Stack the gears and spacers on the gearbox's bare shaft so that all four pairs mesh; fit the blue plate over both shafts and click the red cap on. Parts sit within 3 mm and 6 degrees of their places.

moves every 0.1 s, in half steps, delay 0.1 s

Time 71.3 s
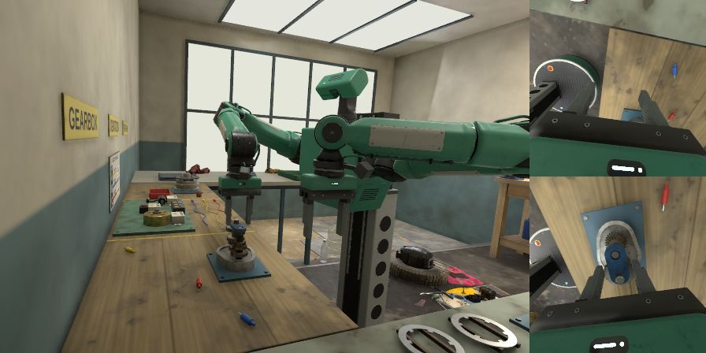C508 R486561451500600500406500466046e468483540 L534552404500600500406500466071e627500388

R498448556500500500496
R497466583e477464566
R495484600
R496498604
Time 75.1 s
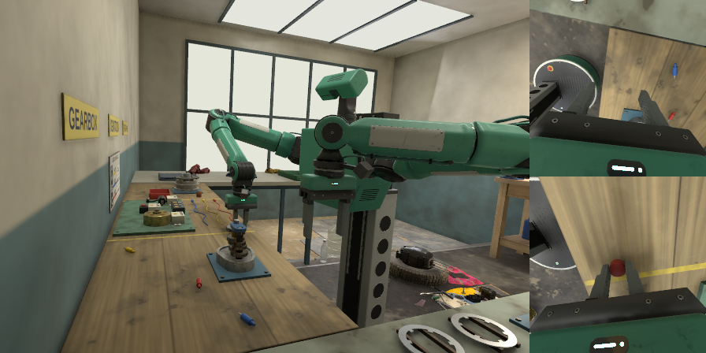C508 R483586517500600500406500466025e450485592 L534552404500600500406500466071e627500388

R502422437e513468462
R502430425e513474450
R503438418e516478440
R502442414e518482434
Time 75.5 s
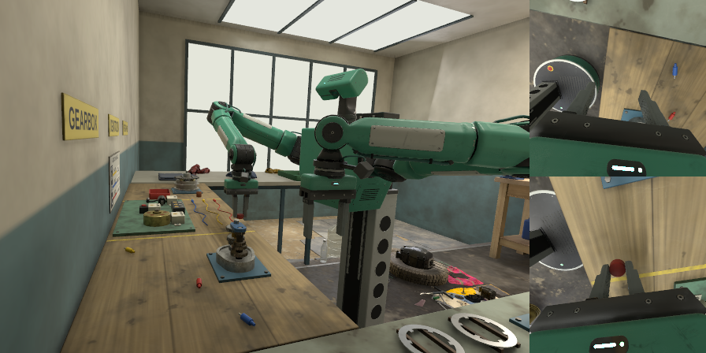C508 R483570502500600501406500466025e453478585 L535552404500600500406500466071e627500388

R503448410e520488431
R504452408e521494427
R503460406e522500423
R503466404e525504420
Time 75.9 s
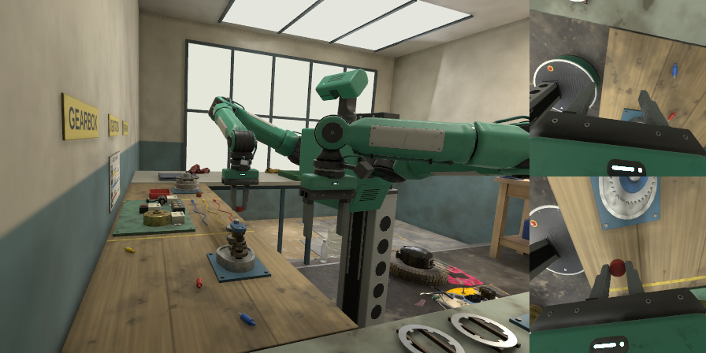C508 R484560485500600501406500466025e458474570 L535552404500600500406500466071e627500388

R503474404e530506419
R503482410
R503492429
R500498449
